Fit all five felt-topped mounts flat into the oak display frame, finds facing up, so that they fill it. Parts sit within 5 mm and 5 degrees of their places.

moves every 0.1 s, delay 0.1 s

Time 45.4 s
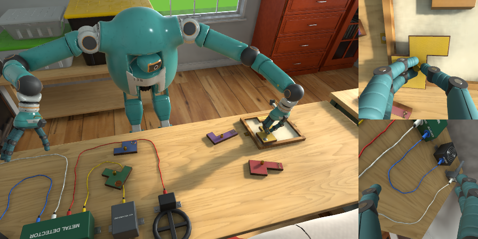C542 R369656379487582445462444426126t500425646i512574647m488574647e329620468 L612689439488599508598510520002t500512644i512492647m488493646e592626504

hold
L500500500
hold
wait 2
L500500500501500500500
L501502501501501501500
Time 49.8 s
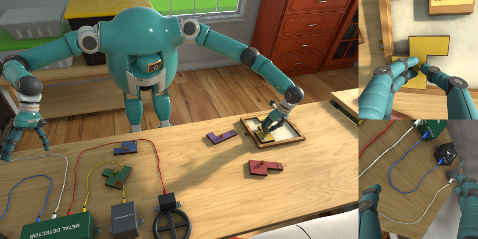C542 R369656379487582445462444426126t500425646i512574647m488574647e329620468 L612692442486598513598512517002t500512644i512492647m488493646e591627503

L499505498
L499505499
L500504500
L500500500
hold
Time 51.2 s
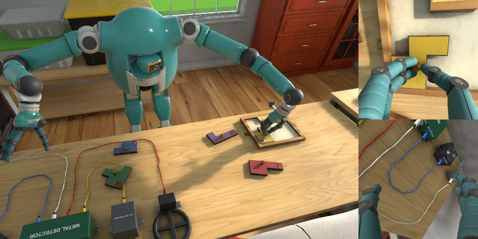C542 R369656379487582445462444426126t500425646i512574647m488574647e329620468 L612693441486598513598512517008t500514645i512488646m488489646e590628503

L500493500t500505501i500493500m500493500
L499488500i500497500m500497500
L497482499499500499500
L489479498494501495500m500501500
L479480498490503491500
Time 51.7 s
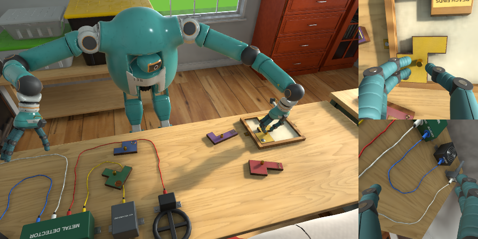C542 R369656379487582445462444426126t500425646i512574647m488574647e329620468 L611687441487599511598511517023t500521646i512480646m488480647e592625504

L468484498487504488500
L462489496485505487500
L456493495483506486500
L448498494481507485500
L438501493480508485500e500508515
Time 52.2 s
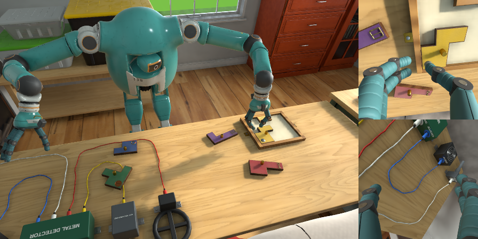C542 R369656379487582445462444426126t500425646i512574647m488574647e329620468 L592680439511598483599490508023t500521646i512480646m488481647e597619522

L433501493482509489500
L432501492486509494500
L433501490491510498500
L433501489496510502500
L434500490499510504500e483528465
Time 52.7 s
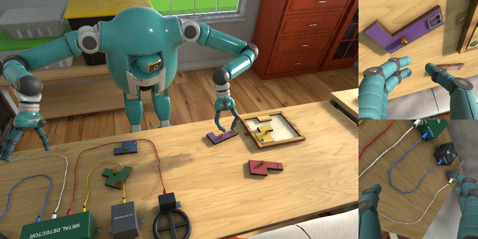C542 R369656379487582445462444426126t500425646i512574647m488574647e329620468 L556680435518588455598478496023t500521646i512480646m488481647e594630521

L434500490501511505500e480525461
L434500490501511505500e476526460
L434501490500510505500e472526461
L435500490499510505500e469522462
L434501490498510505500e466520463
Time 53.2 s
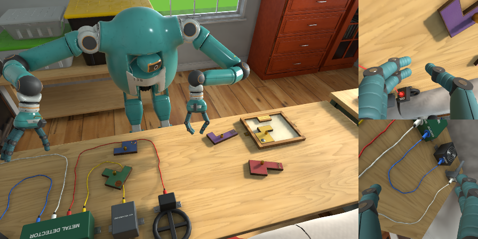C542 R369656379487582445462444426126t500425646i512574647m488574647e329620468 L520680430501588453597486478023t500521646i512480646m488481647e582645501

L434501490499510504500
L435500490500510504500
L434500490501511504500
L434500490502510504500
L434500490504510503500e452500465
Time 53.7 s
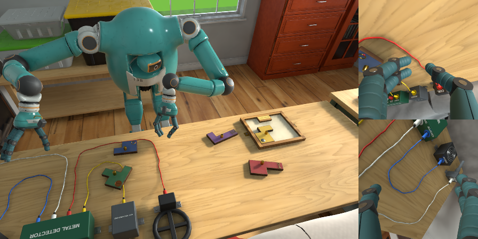C542 R369656379487582445462444426126t500425646i512574647m488574647e329620468 L484680426486588454591493460023t500521646i512480646m488481647e560654481

L435500489507510501500e448493465
L437503489510509499500e444490468
L440506490511508497500
L450509492511507495500
L462509494509506495500
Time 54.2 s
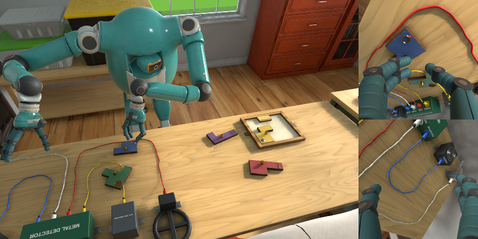C542 R369656379487582445462444426126t500425646i512574647m488574647e329620468 L450682421482594472583499444023t500521646i512480646m488481647e531650464

L478508496507503496500
L490506498504501497500
hold
hold
L501501500
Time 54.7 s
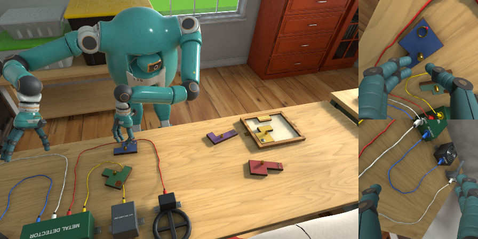C542 R369656379487582445462444426126t500425646i512574647m488574647e329620468 L442685420488597481581499441023t500521646i512480646m488481647e516646460

hold
hold
hold
L500504499504500498500
L500509497508500496500
L500512495511500494500
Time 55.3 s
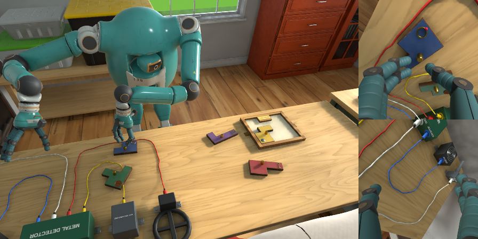C542 R369656379487582445462444426126t500425646i512574647m488574647e329620468 L442686420489598483581499441023t500521646i512480646m488481647e516646460

L501513496512500493500
L501513497509500494500
L500512498505500496500
L500510500
L500507500501500500500
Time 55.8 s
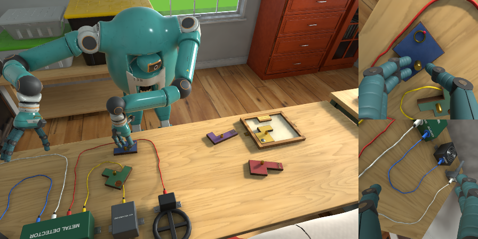C542 R369656379487582445462444426126t500425646i512574647m488574647e329620468 L442693419500600500581500441023t500521646i512480646m488481647e506642458

L500504500
hold
hold
Lt500495500i500505500m500505500
L499501499
Lt500495500m500505500
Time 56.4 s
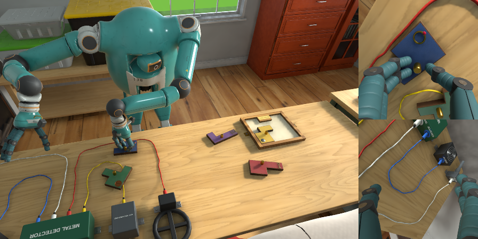C542 R369656379487582445462444426126t500425646i512574647m488574647e329620468 L442695419500600500581500441020t500519646i512482646m488483647e506642458

Lt500494500i500505500m500505500
Lt500495500i500505500m500505500
Lt500494500m500505500
Lt500494500i500505500m500505500
Lt500499500i500505500m500505500
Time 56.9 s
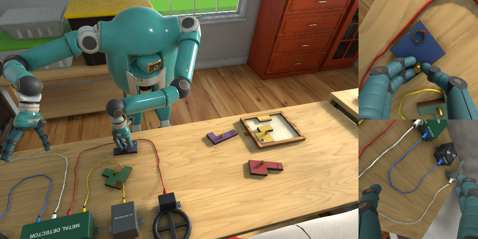C542 R369656379487582445462444426126t500425646i512574647m488574647e329620468 L442695418500600500581500441007t500513646i512488646m488489647e506642458

Li500505500m500500499
Lt500497499i500501500m500502499
L500502500t500493497i500501499m500504498
Lt500489496i500503498m500507498
Lt500488495i500506497m500508497
Lt500490496
L499499501m500508497
L500496500
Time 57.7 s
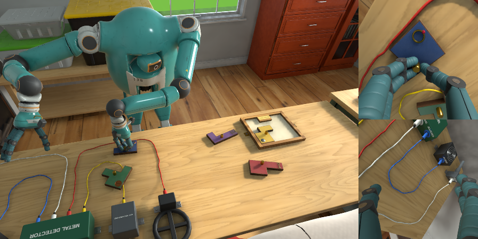C542 R369656379487582445462444426126t500425646i512574647m488574647e329620468 L442695418500600500581501441002t500510645i512491646m488491647e506642458

L500489500
L500482500
L504477501500501500500
L511475502500503500500
L523476504500505500500e528487492
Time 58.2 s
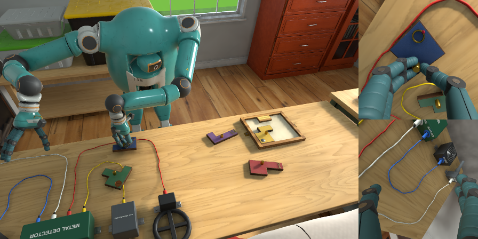C542 R369656379487582445462444426126t500425646i512574647m488574647e329620468 L443688419500600500580501440002t500510645i512491646m488491647e507640457

L535478507500508500500e545480490
L548483509500511500500e558477493
L557491512501513500500e563480501
L561496513501514500500e565483508
L563499514501515500500e562489516
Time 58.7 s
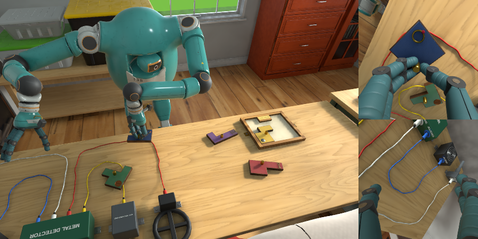C542 R369656379488582445462444426126t500425646i512574647m488574647e329620468 L464678422500600500569500428002t500510645i512491646m488491647e532630454

L563501514501515500500e558494523
L563499513500515500500
L563501514500514500500
L563500513500514500500
L563500513501515500500
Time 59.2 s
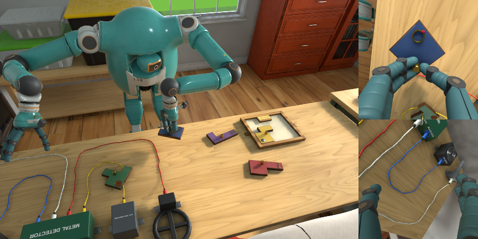C542 R369656379488582445462444426126t500425646i512574647m488574647e329620468 L498678429499600500547500412002t500510645i512491646m488491647e563626466

L563499513500515500500
L564499513500514500500
L564499513500514499500
L563500513500515499500
L562500514500515499500
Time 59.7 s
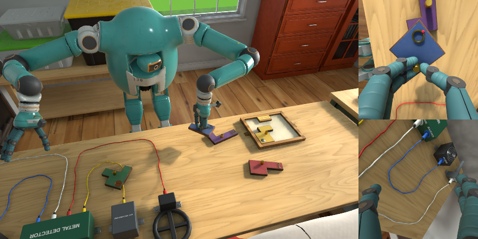C542 R369656379488582445462444426126t500425646i512574647m488574647e329620468 L532678435500600500522500402002t500510645i512491646m488491647e586618488

L562499514500515500500
L564499513500515500500
L563500513500515500500
L563499513500515499500
L562499513500515499500
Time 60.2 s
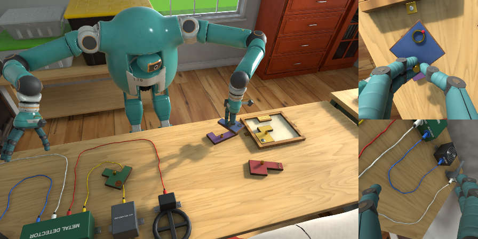C542 R369656379488582445462444426126t500425646i512574647m488574647e329620468 L566678442500600500494500400002t500510645i512491646m488491647e596608510

L564499513499515499500
L563499514499515500500
L563499514500515500500
L561501513500515499500
L558503512500514499500
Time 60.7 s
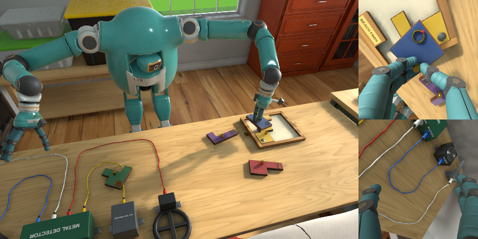C542 R369656379488582445462444426126t500425646i512574647m488574647e329620468 L601678448499600500468500405002t500510645i512491646m488491647e598601521

L552506511500513499500
L542511509500510499500
L529515507500507499500
L515517503500504499500
L505514501
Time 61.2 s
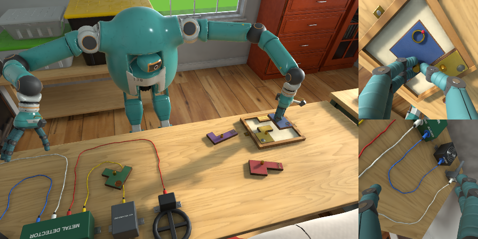C542 R369656379487582445462444426126t500425646i512574647m488574647e329620468 L626683453500600500450500414002t500510645i512491646m488491647e598605520

L501510500
L500505500
L500502500
hold
hold
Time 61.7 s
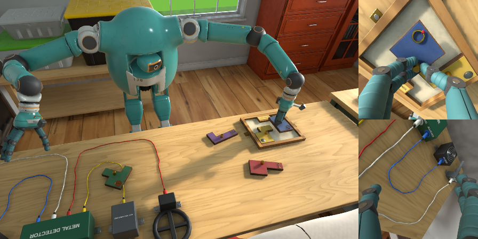C542 R369656379487582445462444426126t500425646i512574647m488574647e329620468 L627688453501600500448500414002t500510645i512491646m488491647e598608519

hold
L499501500500501500500
L499503500
L499504501501501499500
L499505501
L499505500
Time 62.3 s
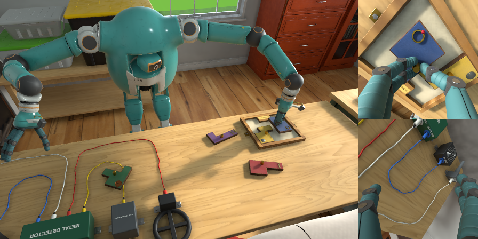C542 R369656379487582445462444426126t500425646i512574647m488574647e329620468 L627689454501600501447501415002t500510645i512491646m488491647e598608519

L499506500
L500506500
L499505501
L499504501
L498504501
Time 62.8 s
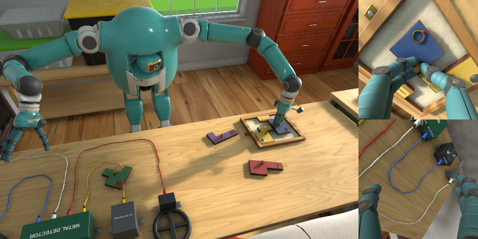C542 R369656379487582445462444426126t500425646i512574647m488574647e329620468 L626692454501600501447501415002t500510645i512491646m488491647e598610519

L498505501
L499506501
L500505500
L500500500
hold
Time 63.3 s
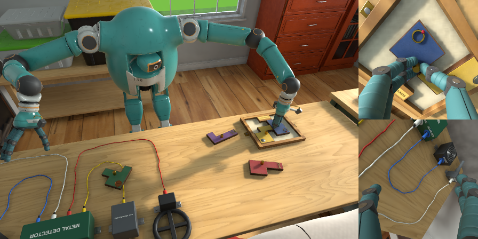C542 R369656379487582445462444426126t500425646i512574647m488574647e329620468 L626694454501600501447501415002t500510645i512491646m488491647e598610519

hold
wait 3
R505502501501500499500t500502500i500498500m500498500 L500499500
R511504502502501498500t500511500i500489500m500489500 Lt500494497i500503498m500505498
R519508503503502497500t500512500i500488500m500488500 Lt500502499i500496500m500497499
R527511504504503497500t500511500i500489500m500489500 L501497500t500509500i500490500m500491500
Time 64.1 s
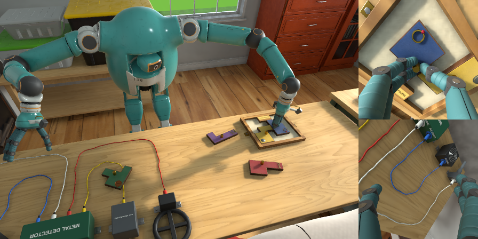C542 R371657379488583446461446425125t500428646i512570647m488570647e330621467 L625694454501600501447501415002t500510645i512491646m488491647e598610519

R534514505505503495500t500508499i500490499m500490499 L500491500t500510501i500490501m500490500
R538515505506503494500t500506500i500489500m500489500 L500481500t500509500i500491500m500491500
R539516506506504494500t500505500i500489500m500489500 L499466500t500504500i500496500m500496500
R540516506506504495500t500506500i500488500m500488500 L497451498499501500500
R540516506507504495500t500507500i500489500m500489500 L489442495498503499500
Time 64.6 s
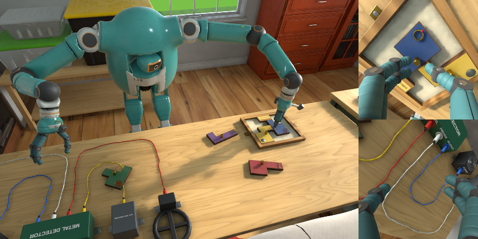C542 R389665382493589454452457424093t500442646i512552647m488552647e339631457 L626686454502600501447501415023t500521645i512481646m488481646e598606521

R540517506507504494500t500508500i500489500m500489500 L479440491497505499500
R540517506507504494500t500508500i500488500m500488500 L468447485495507498500
R541517506507504495500t500509500i500488500m500488500 L458457480494509497500
R540516506506505495500t500509500i500488500m500488500 L452475477493511496500
R540516506506505495500t500509500i500488500m500488500 L448489475492512496500
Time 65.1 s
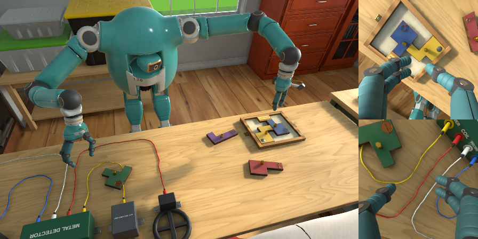C542 R411674385499594466442472423065t500453646i512536647m488536647e355641447 L612657448505600493438498421023t500521645i512480646m488480646e597592526

R538516506507504495500t500511500i500487500m500487500 L446498475492513495500
R536515505506504496500t500512500i500494500m500494500 L446500474492513495500
R530513505505503496500t500512500i500494500m500494500 L446501475492512494500
R523509504504502497500t500513500 L447502475492511494500
R513506502503501498500t500504499i500495499m500495499 L452501477493510494500e499515476
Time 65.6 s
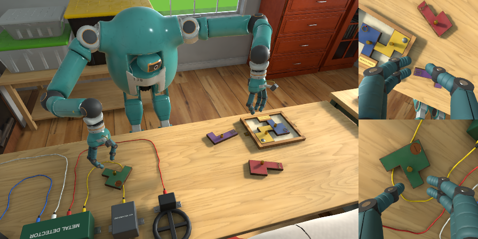C542 R431682388505597477434485426036t500469646i512522647m488522647e370649441 L583654435512596476422494438023t500521645i512480646m488480646e597595521

R506502500t500513495i500488496m500488496 L459501480494509495500
R502500500t500503499i500498499m500498499 L470501486496507496500
Rt500513497i500493498m500493498 L481501492498505497500
Rt500498502i500506502m500506502 L492500496
Rt500498502
